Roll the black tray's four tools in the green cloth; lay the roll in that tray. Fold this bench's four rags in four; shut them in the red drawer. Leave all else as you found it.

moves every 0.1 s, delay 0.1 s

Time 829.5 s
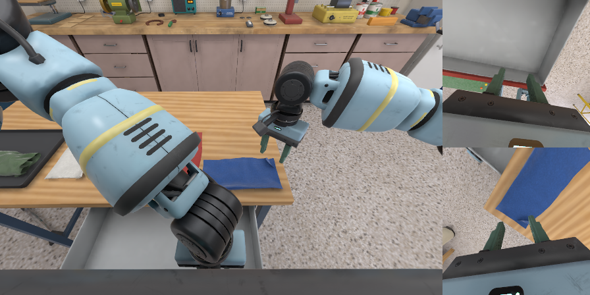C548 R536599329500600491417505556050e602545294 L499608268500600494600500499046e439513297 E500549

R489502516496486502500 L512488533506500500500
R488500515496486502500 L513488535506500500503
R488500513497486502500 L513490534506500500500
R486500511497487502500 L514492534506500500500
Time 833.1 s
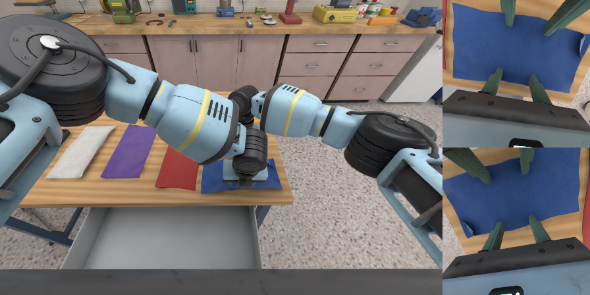C548 R516621339500598480400500501053e575558301 L516621318500598520600500499055e452525300 E500549

hold
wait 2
R500501500 L500501500
R500503500 L500502500
R500505499 L500503500
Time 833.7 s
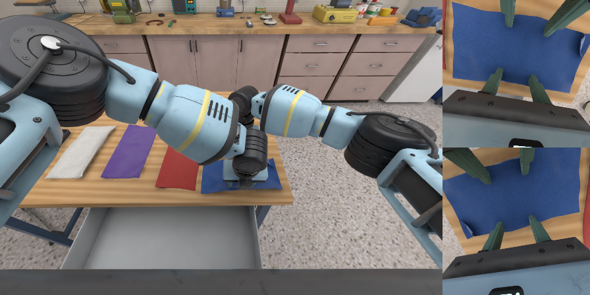C548 R516621339500598480400500501053e575558301 L516621318500598520600500499055e452526300 E500549

R500505499 L500503500
R500505499 L500503500
R500505499 L500503500
R500506499500500500492 L500503500500500499490
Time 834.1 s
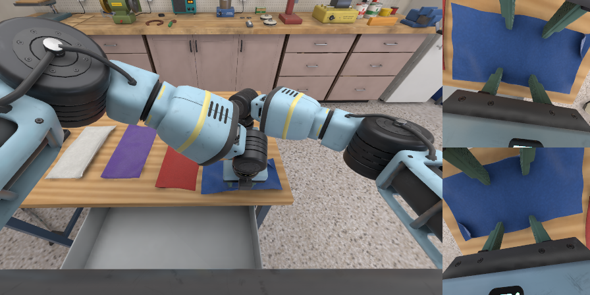C548 R516623339500598481400500501053e575559301 L516621318500598520600500499055e452526300 E500549

L500504500500500499490
hold
L500502501500500500503
R501505499499500500493 L500503501500500500494
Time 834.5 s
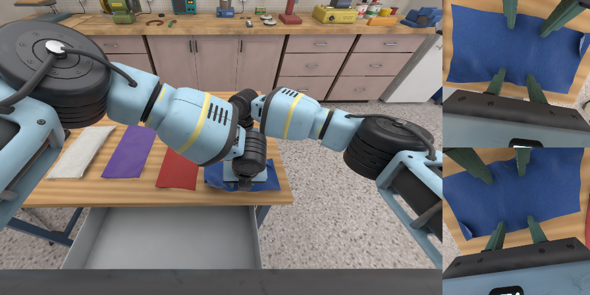C548 R516623339500598481400500501046e575559301 L516622318501598521600500499045e452526301 E500549

L500503501500500500490
hold
L500503501500500500503
R501505500499500500492 L500504501500500500494
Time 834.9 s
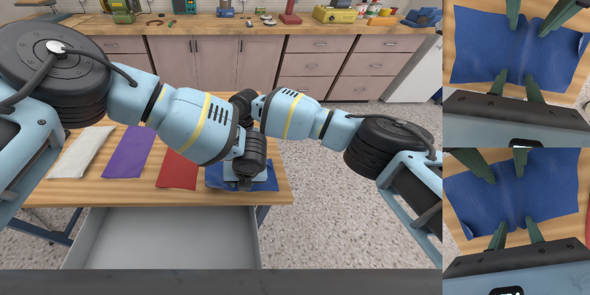C548 R516623339499598481400500501040e575559301 L516622318500598521600500499038e452526301 E500549

hold
hold
hold
R500505499500500500493 L500503501499500500490
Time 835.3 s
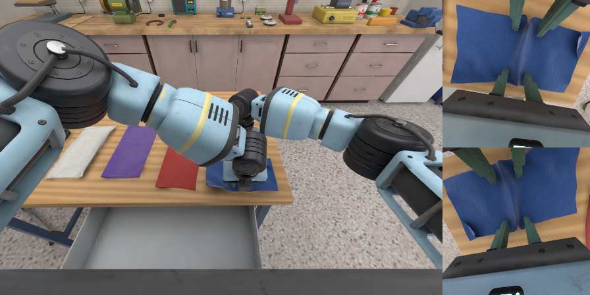C548 R516623339499598480400500501032e575559301 L516622319500598521600500499033e452527301 E500549

L500504501499500500490
L500504501500500500503
hold
R501505500499500500492 L499503500500500500490
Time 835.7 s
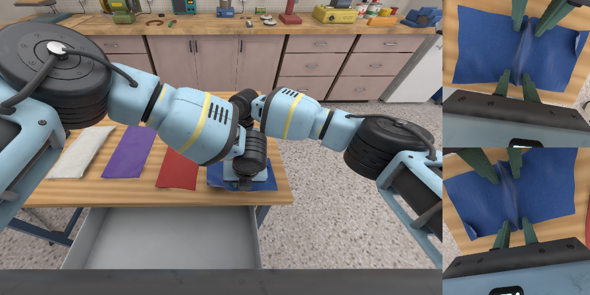C548 R516623339499598481400500501026e575559301 L517622319500598520600500499027e452527301 E500549

L499504500500500500490
R500505500
L500504501
R500505500500500500492 L500504501500500500493
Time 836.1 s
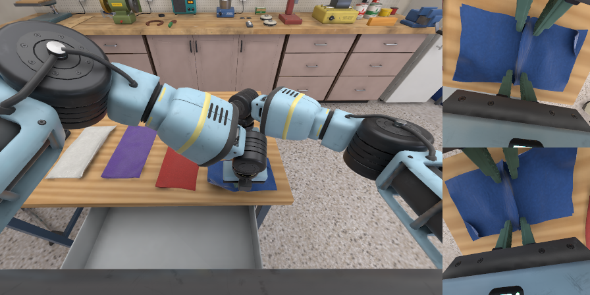C548 R516623339499598480400500501019e575559301 L516622319500598521600500499017e452527301 E500549

hold
R501506500
hold
R500505500500500500494 L499504501500500500494
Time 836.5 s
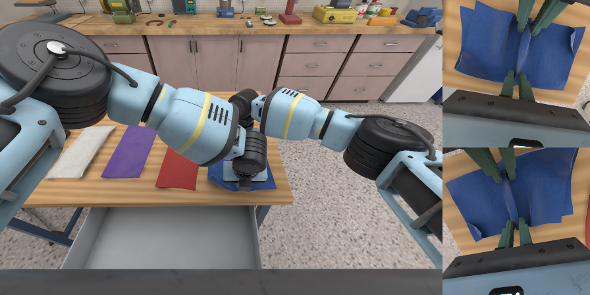C548 R516623339499598481400500501012e575559301 L517622319500598521600500499012e452527301 E500549

R500506500500500500494 L499505501499500500494
R501506500499500500495
R501505500499500500495 L499504500
hold
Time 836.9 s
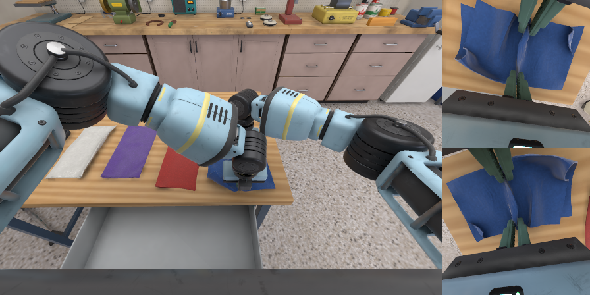C548 R516623339499598480400499500008e575559301 L517622319501598520600499499004e452527301 E500549

R500506500
L499505501
hold
hold
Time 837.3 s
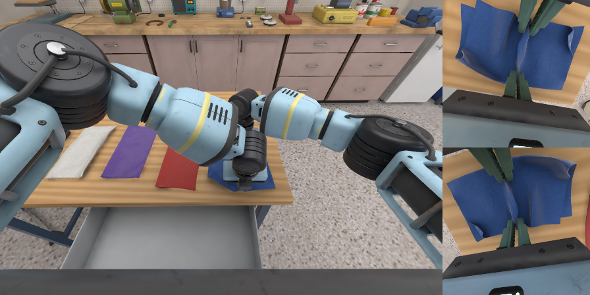C548 R516623339499598480400500500008e575559301 L517622319501598520600499499004e452527301 E500549

R501505500 L499504500
hold
L499505501
R500506500
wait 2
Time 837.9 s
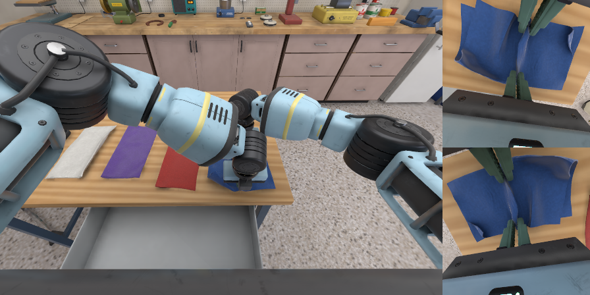C548 R516623339499598480400499500008e575559301 L517622319501598520600499499004e452527301 E500549

L499504500
hold
R500505500 L499505501
hold
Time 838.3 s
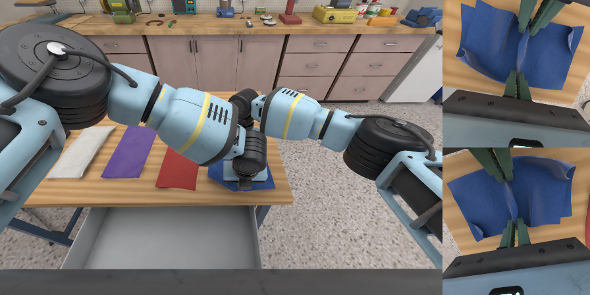C548 R516623339499598480400500500008e575559301 L517622319501598520600499499004e452527301 E500549

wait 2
R500506500
L499504500
hold
L499505501
hold
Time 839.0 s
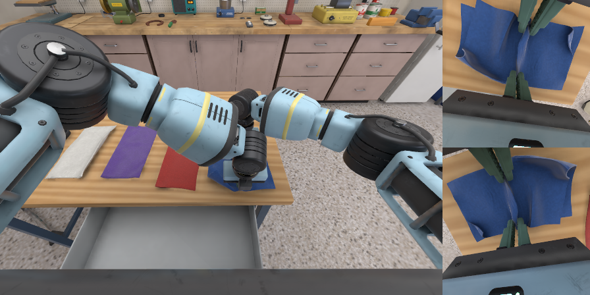C548 R516623339499598480400500500008e575559301 L517622319501598520600499499004e452527301 E500549

R500505500
hold
R500506500
hold
L498504500
hold
R500505500 L499505501
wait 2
R500506500
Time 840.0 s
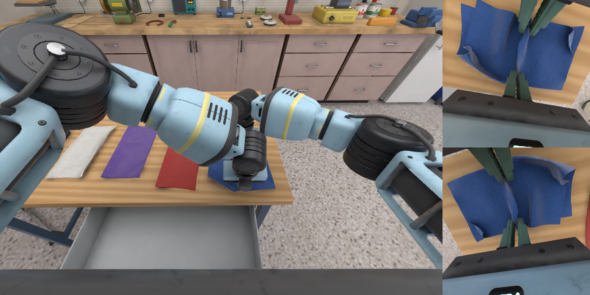C548 R516623339500598480400500500008e575559301 L517622319501598520600499499004e452527301 E500549

hold
hold
hold
hold
hold
L499504500
R500505500
L499505501
hold
hold
R500506500
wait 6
L499504500
hold
hold
hold
hold
R501501501500500499500 L499500500
R501495501501500499500 L498495500499500501500
R500489502 L499489500
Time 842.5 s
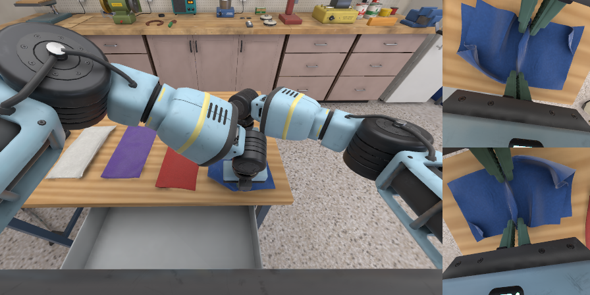C548 R516622339500598480400500500007e575559301 L516622318500598520600500499003e451526301 E500549

R500483502502500500500 L499484499498500500500
R500481501 L499482499
R500481501502500500500 L499482499498500500500
R500480501 L499482498498500501500
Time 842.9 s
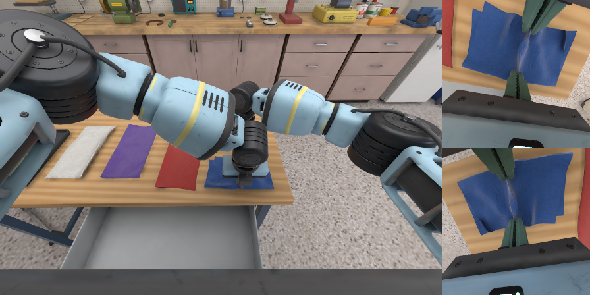C548 R516615339500598483400500500003e577555301 L516615318500598518600500499003e449523300 E500549

R500478501501500500490 L500480498498500500500e495487497
R499476500502500500500 L499478498498500500500
R499476500e502485501 L499477497498500500500
R499475501502500500500e501484500 L499477497498500500500
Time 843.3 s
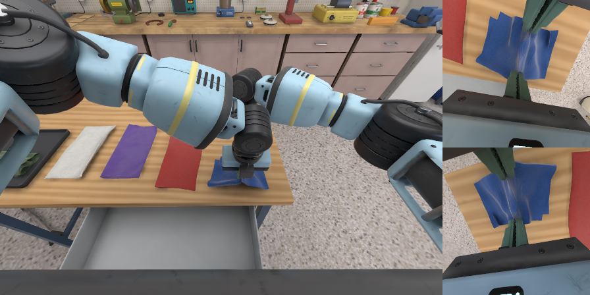C548 R515604339501599485400501500003e578550302 L516604317500599516600500499003e447517299 E500549

R499477501e501486500 L499478498498500500500
R499479500501500500500 L499480498498500500500
R499482500501500500500 L499483497498500501500
R499484500 L500485498
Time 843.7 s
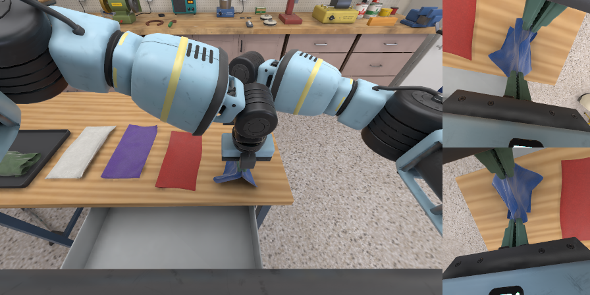C548 R515596338501599487400501500003e578545302 L515595317500599514600500499003e444513297 E500549

R500489501501501500500 L499490498
R500494501 L500495499499500500500
L500499499
hold
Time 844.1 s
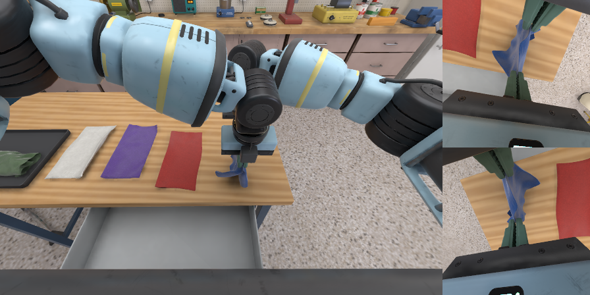C548 R515593338500599487400501501003e578544302 L515592317500599513600500499003e444512297 E500549

hold
hold
hold
hold
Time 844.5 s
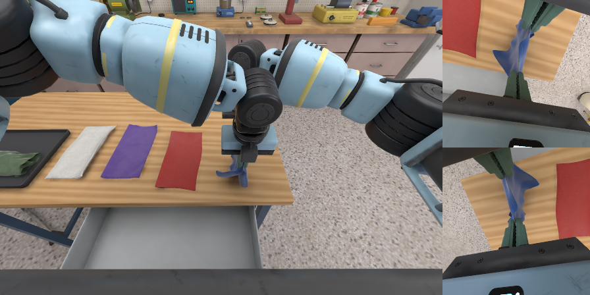C548 R515593338501599487400501501003e578544302 L515592317500599513600500499003e444512297 E500549

hold
hold
hold
hold
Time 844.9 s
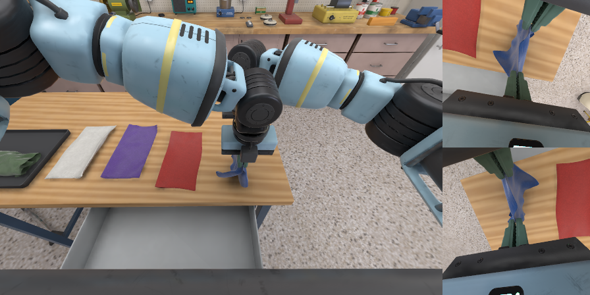C548 R515593338501599487400501501003e578544302 L515592317500599513600500499003e444512297 E500549

hold
hold
hold
hold
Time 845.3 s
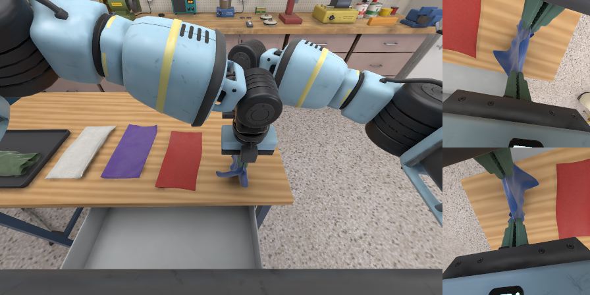C548 R515593338501599487400501501003e578544302 L515592317500599513600500499003e444512297 E500549

hold
hold
hold
hold
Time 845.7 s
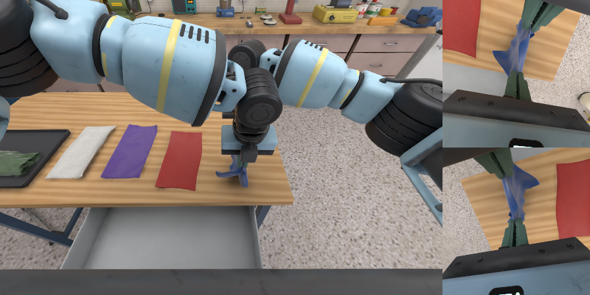C548 R515593338501599487400501501003e578544302 L515592317500599513600500499003e444512297 E500549

hold
hold
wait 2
R501499500500502500500 L498501498499502500500
R502499498500505501500 L497500496500505500500
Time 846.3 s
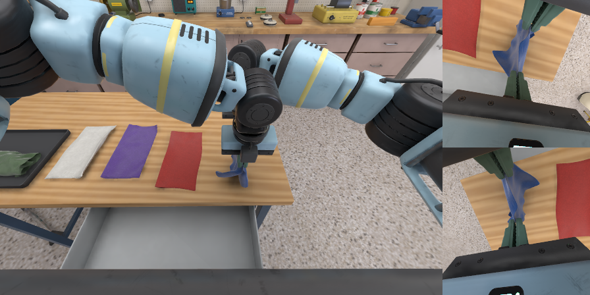C548 R515592338500599487400501502003e578544302 L515592316500599513600500498003e443512297 E500549

R503498495500508501500 L496499494500508499500
R504498493500510500500 L495499493500510499500
R504497492500512500500 L494499492500512500500
R504497491500514501500 L493498492500513500500
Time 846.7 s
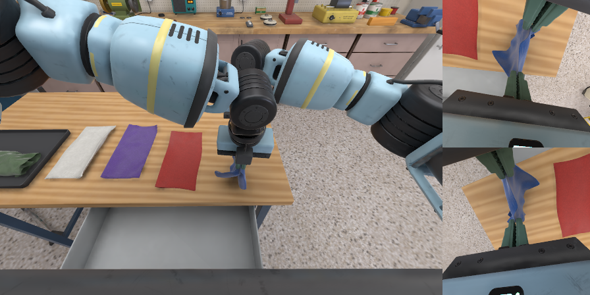C548 R516592335498599487401500513003e583544301 L513592314502599513599500487003e439512297 E500549

R504497490499515501500 L493498492501515499500e486495498
R504497489499515501500 L492498491501515499500
R503497488499515500500 L492499491501515500500
R503499488499516500500 L492500491500515500500
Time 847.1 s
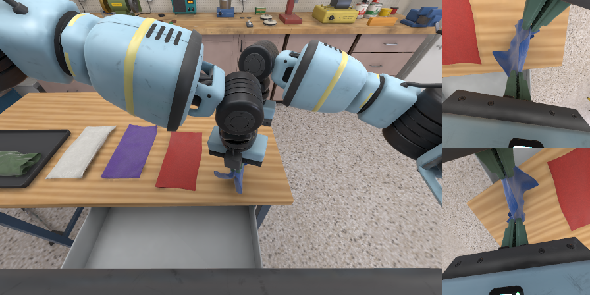C548 R517591331494599487406499534003e588545300 L510591311506599514594499466003e434511297 E500549

R502499488499516500500e512498497 L492499491501515500500
R502499488499516500500 L492499491501515500500
R501499487499515500500 L492500491501515500500
R501498487499515500500 L492499492500514500500
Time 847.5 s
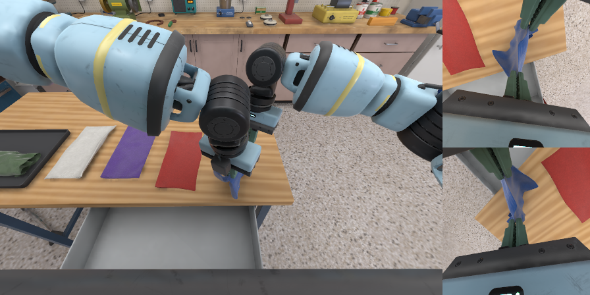C548 R518590324491599487417500556003e593544298 L506590307510598514582500443003e428511296 E500549

R500500487499515500500 L492501493500514501500e490498498
R500500487500515500500 L492501493500515501500
R500500486500515500500 L493500492500514500500
R499501484500515500500 L492501492499514500500
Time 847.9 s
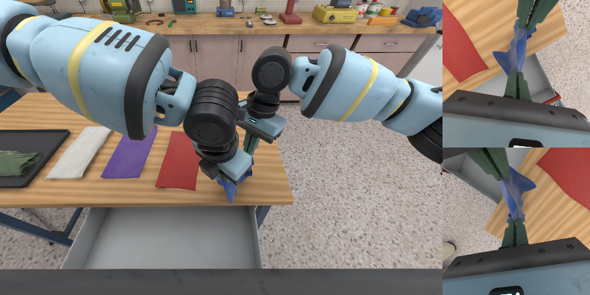C548 R518590318488599489432500573003e596545296 L503590304512599512568501427003e423512296 E500549

R499501484500515500500 L492500493499515500500
R499501484500516500500 L492500493500515500500
R499500484500516500500 L493500492500515500500
R500500484500514500500 L493501492499514500500
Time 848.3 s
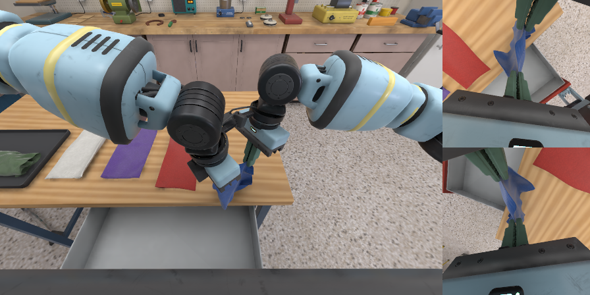C548 R518590312486599491448500585003e600545295 L500591301514599509552500415003e418514295 E500549

R500500483500514500500e506496497 L493501492499514500500
R499501483500514500500e506495497 L494501492500514500500
R499501483500514500500 L494501491500514500500
R498502482500514500500 L494502491500513501500
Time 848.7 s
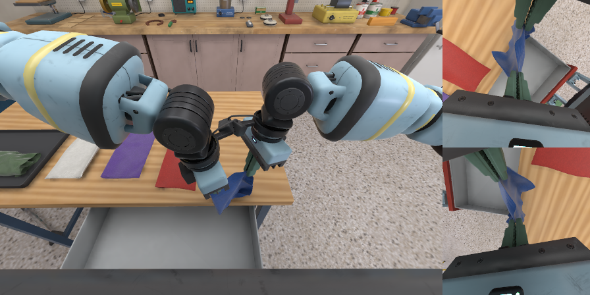C548 R517591305484599495467500594003e602544294 L497591298516599505533500406003e414516295 E500549

R497504480500514500500 L494504489500514501500
R497505479500514499500 L495505489500514500500e496503500
R496505480500514500500 L495505489500514500500e495503500
R496504482500512500500 L496504491500512500500e496502500
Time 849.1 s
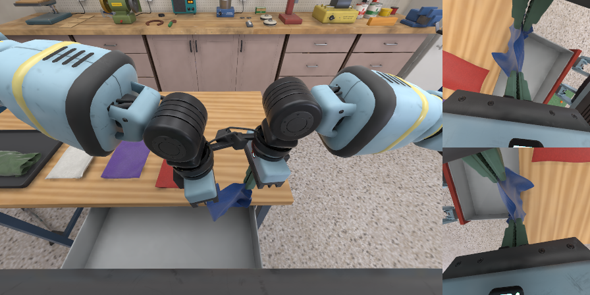C548 R516593296484599498487500599003e602544294 L495593293516599502513500401003e412517295 E500549

R497504485500509500500 L497504493500509500500e497503501
R497502490500507500500 L498502495500507500500e498501500
R498502494 L499501497
hold
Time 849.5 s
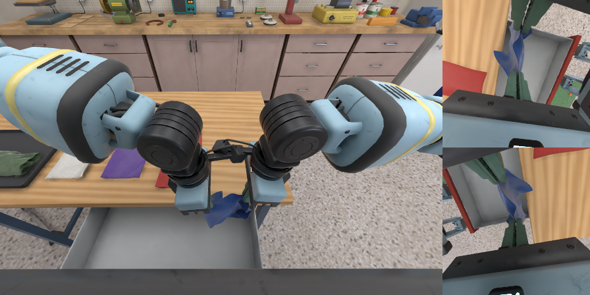C548 R515594290484599500500500600003e601544294 L494594290516599500500500400003e411518295 E500549

hold
hold
hold
hold
